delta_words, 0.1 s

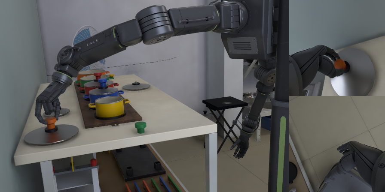R 467 736 1538, -70 63 -34, 40 73 55, 81, tips 13 -10 103, 18 89 104, 3 90 105, -11 90 102, -24 88 86. L -313 270 871, 1 100 0, 68 0 74, 28, tips 13 -19 104, 21 -59 105, 5 -59 105, -8 -34 51, -18 -34 45. Base. Camera 1177, -1 24 97, 100 6 0

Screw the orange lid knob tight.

R right 0 tipaway 0i500500500r500500500 L down 4 cw 27 close 15t501478493i498512497m500511496r500500498l500500498 B500500500
